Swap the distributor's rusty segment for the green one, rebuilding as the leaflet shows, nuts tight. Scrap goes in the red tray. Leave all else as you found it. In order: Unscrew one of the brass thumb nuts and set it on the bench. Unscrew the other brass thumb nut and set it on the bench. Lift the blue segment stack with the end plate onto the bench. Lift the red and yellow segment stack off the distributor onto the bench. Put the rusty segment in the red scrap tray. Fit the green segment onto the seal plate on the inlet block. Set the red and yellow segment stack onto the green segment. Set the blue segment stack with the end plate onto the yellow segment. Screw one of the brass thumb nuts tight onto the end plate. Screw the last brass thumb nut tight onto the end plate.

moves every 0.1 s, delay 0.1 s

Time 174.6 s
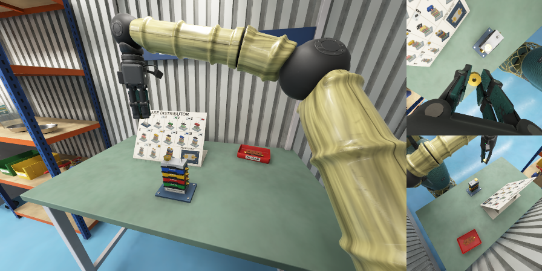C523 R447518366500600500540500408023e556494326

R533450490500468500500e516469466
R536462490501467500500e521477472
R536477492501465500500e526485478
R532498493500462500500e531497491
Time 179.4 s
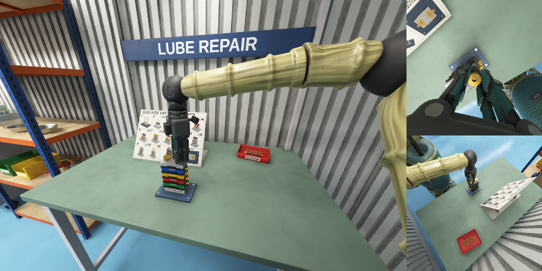C522 R477566360499600500523501403023e588492318

R499501499499559499500
R499501499499559499500e476470469
R499501499499559499500
R499501499499559499500e470473467
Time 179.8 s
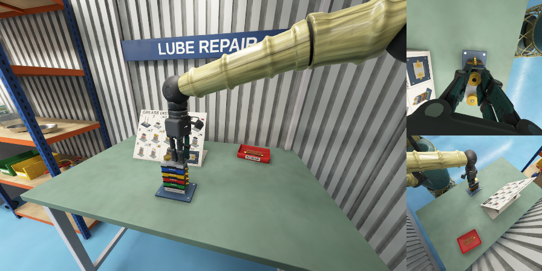C522 R477566360499600500431499428023e579478304

R499501499499560499500
R499501499499559499500e463475465
R499501499500559499500e460478465
R499501499500559499500
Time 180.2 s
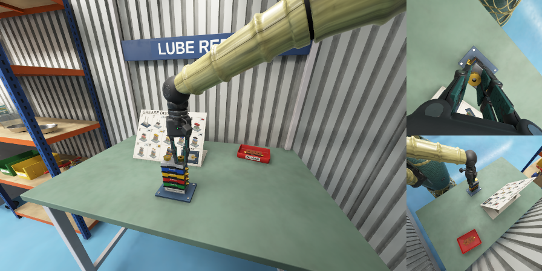C522 R477566360499600500401499510023e564468288

R499501499499559498500e453484464
R498501499499559498500
R498501499500558499500
R498501499500555498500e449494467
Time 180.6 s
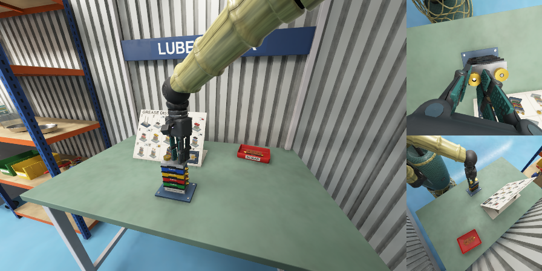C522 R477566360499600500445499583023e544462272

R499501499500553498500e462498478
R499501499500552499500e480499489
R499501499500551499500e493500497
R499501499499551500500e499501500
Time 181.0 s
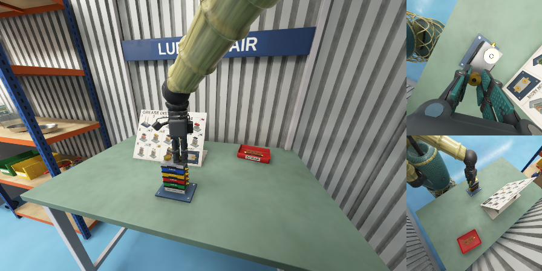C522 R477566360500600500511500599023e534461266

R499501499499551500500e500501501
R499501499500545499500e501500502
R499501499499525500500
R499501499499507500500
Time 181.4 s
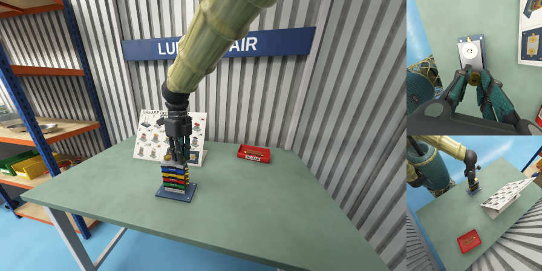C522 R477566360500600500566500575023e534461266

hold
hold
R499501499500499500511
hold
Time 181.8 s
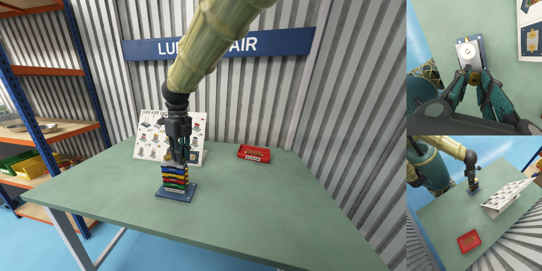C522 R477566360500600500566500575023e533461266

hold
hold
R500500500500493500500
R500499500500470500500e528501518
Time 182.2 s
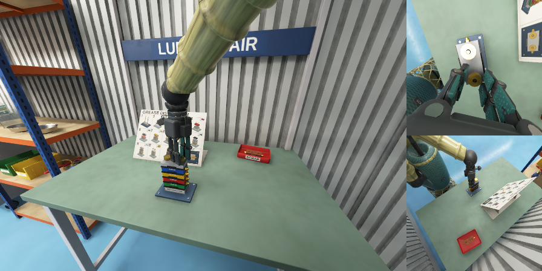C522 R477566360500600500563500578034e534461266

R500499500500450500500
R502500501500442501500e552508536
R500500500500441501500
R499500500500441500500e548515538
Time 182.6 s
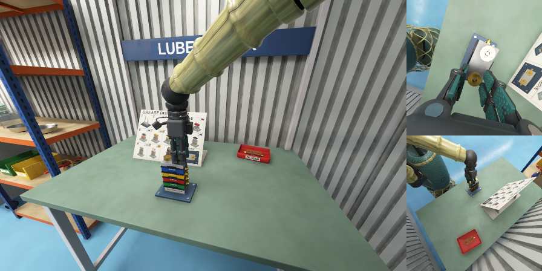C522 R477566360500600500486500599034e555464280

R500499500500441500500
R500500501499441501500e541522538
R500500500499441500500e538525538
R500500500500442500500
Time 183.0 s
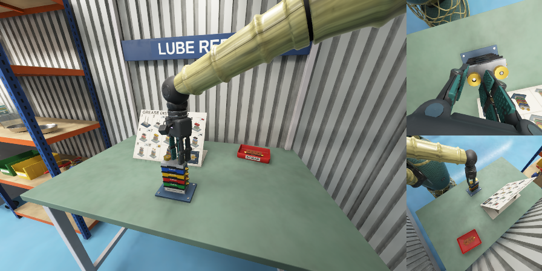C523 R477566360500600500409500541034e572473297

R500500500500441501500e531527535
R500500499500441501500e529530536
R500501500500441500500
R499501500500442500500e520531531
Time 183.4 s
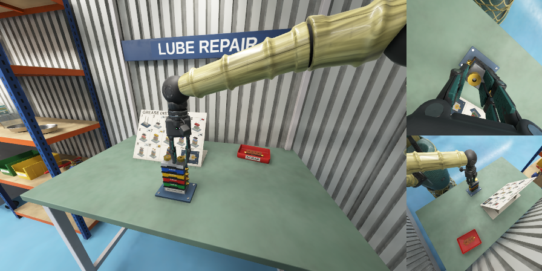C523 R477566360500600500407500464034e584485311

R499500499500442500500
R501500501500443500500e515530528
R500500500500443500500
R499501500500444500500e510530524
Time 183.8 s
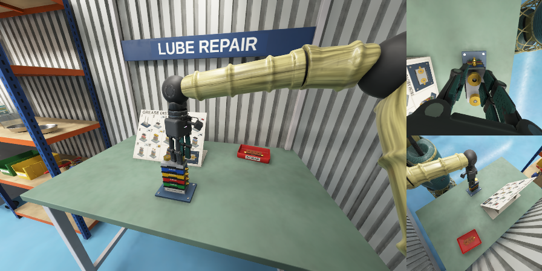C523 R477566360500600501468500405034e591499324

R499501499500444500500
R500500500499444500500e507529522
R500500500500444500500
R499501500500445500500e504528520
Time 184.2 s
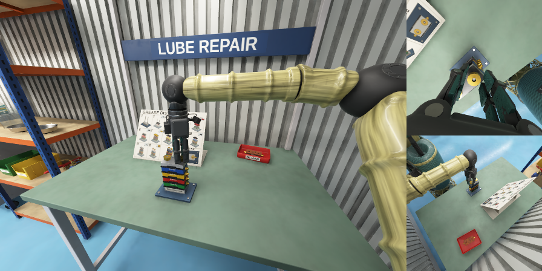C522 R477566360500600500559500419034e594511333

R499500499500446500500
R500501500500446500500e502526517
R500500500500446500500
R500501500500447500500e500525515
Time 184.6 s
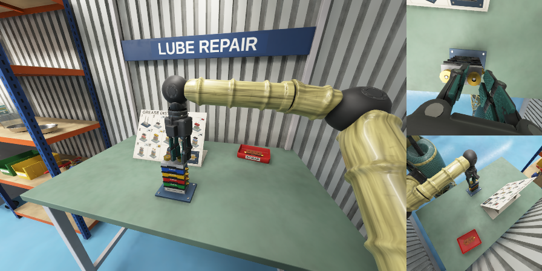C522 R477566360500600500598500478034e595522340

R499500500500447500500
R500501500499446500500e498525514
R500500499500446500500e497526514
R499501500500452500481
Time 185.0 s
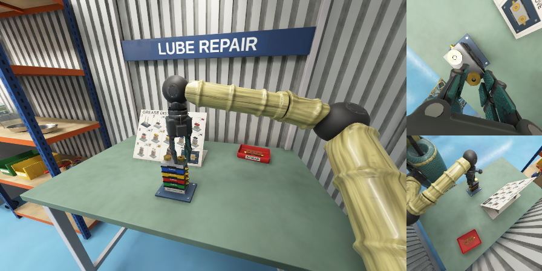C523 R477566359500600500578500563034e594532346

R499500500500471500500
hold
hold
R500499500500506500500
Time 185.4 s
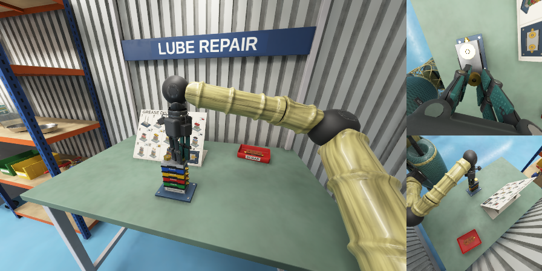C522 R477566360500600500566500575023e594535348

R500499500500525500491e502491496
R500499500500544500500
R500499500500553500500e503478488
R500499500500555499500
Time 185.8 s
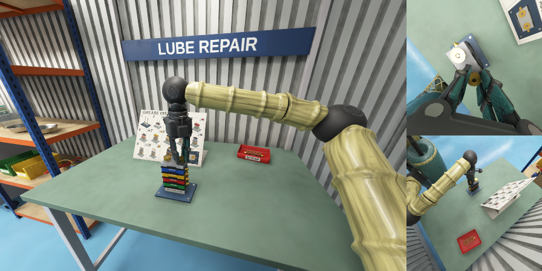C522 R477566360500600500598500520023e595529344

R500499500499555499500e501477486
R500499500500554499500
R500499500500553499500e499475485
R500499500500554499500
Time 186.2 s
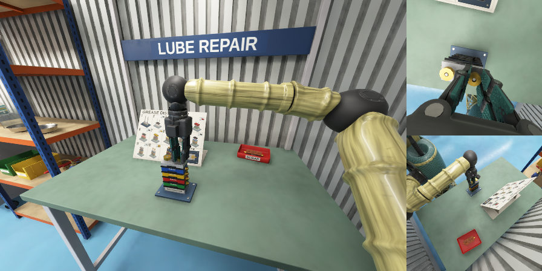C522 R477566360499600500581500442023e595519338

R500499500500555499500e497474483
R500499500500555499500
R500499500500556499500e494473481
R500499500499556499500
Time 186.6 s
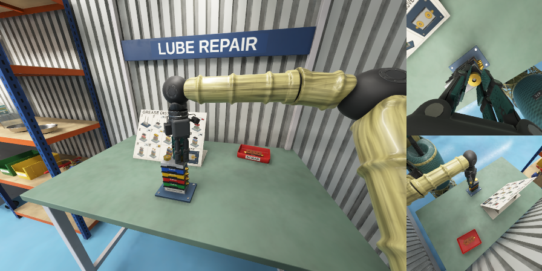C522 R477566360499600500521501402023e594507330

R500499500499556499500e490471479
R500499500500556499500
R500499500500557499500e487471476
R500499500499558499500
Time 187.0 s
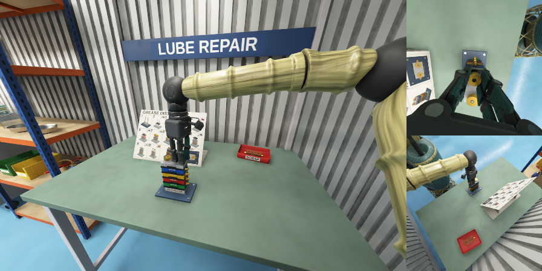C522 R477567360499600500431500427023e590495320

R500499500499558499500e482471472
R500499500500559499500e480471471
R500499500500559499500
R500499500500559499500e473470467
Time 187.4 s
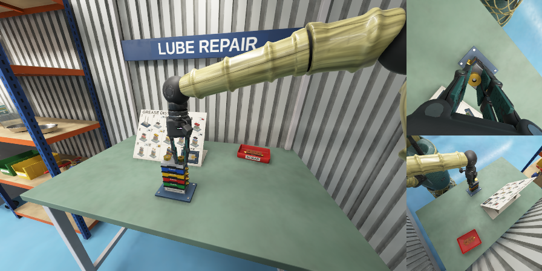C522 R477567360499600500400499508023e582482307

R500499500500559498500
R500499500500559498500e466473465
R500499500500559498500
R500499500500559499500e459477463
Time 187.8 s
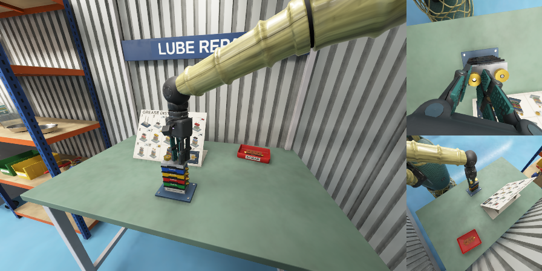C522 R477567360499600500435499576023e568470292

R500499500500559498500
R499499500499559498500e452483463
R499499499499559498500
R499500499500559499500e449491464
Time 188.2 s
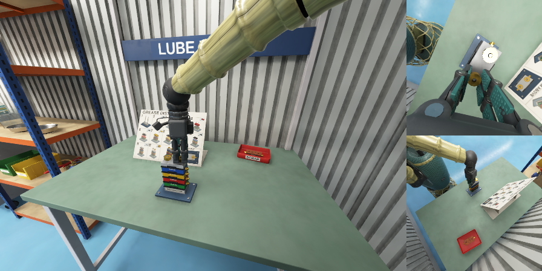C523 R477567360499600500519501598023e548463276

R499500499500554498500
R500500500500534498500
R500499500500512499500
hold
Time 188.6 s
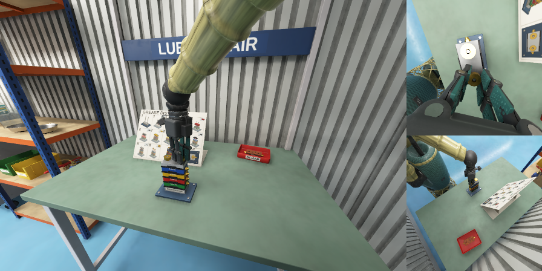C522 R478566360500600500567500575023e535462267

hold
R500499499500499500511
hold
hold
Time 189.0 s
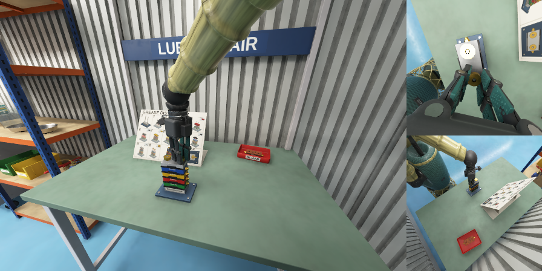C522 R478566360500600500566500575034e535461267

R499500500
R499501500500486500500e514500509
R500501500500463500500e535502523
R501500501500447500500
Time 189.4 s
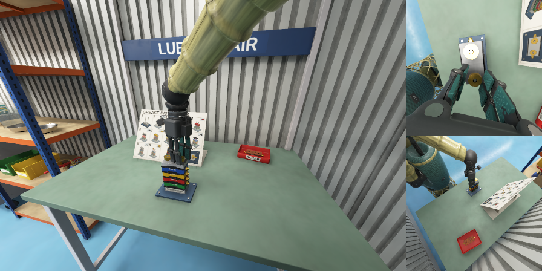C522 R477567360500600500535500594034e542462271

R501500501500442501500e550510536
R499500500500441501500e551514538
R500500500500441501500e546517538
R500500500500441500500e542520537
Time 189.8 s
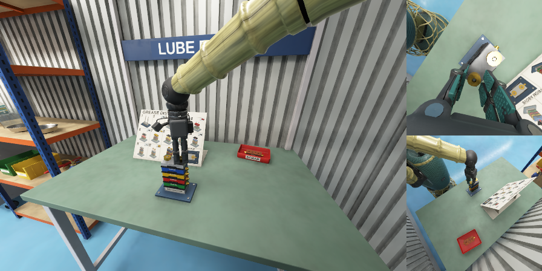C522 R477566360500600500448500585034e562467287

R500500500500441500500
R500500500500441501500e536525536
R500500500500442501500e534527537
R500500500500442500500
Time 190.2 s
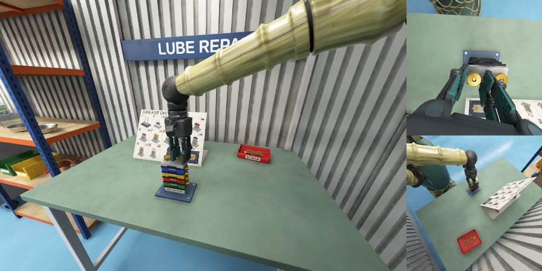C522 R477567360500600500401500513034e578478303

R499500500500441500500e524530533
R499500499500441500500
R501501500500441500500e520532531
R500500500499442500500
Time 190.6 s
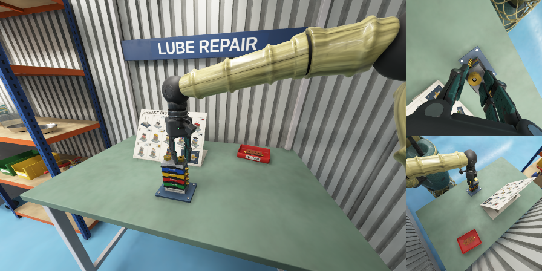C522 R477566360500600501421501439034e588491317

R499500500499443500500e513530527
R499500500500443500500
R500501500500444501500e510529523
R499501499500444501500e509530523
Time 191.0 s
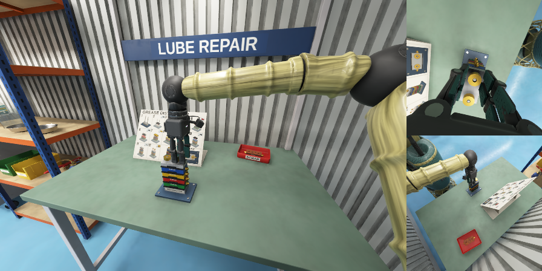C522 R477566360500600500496500400034e593504328

R500501500500444500500e506529521
R500500500500445500500
R499500499500446500500e503526518
R499500499500446500500
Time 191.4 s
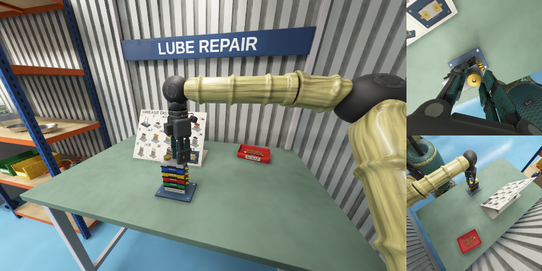C522 R477566360500600500571500430034e595515336

R500501500500446500500e501526517
R500501500500446500500
R500501500500446500500e499525515
R499500500500447500500
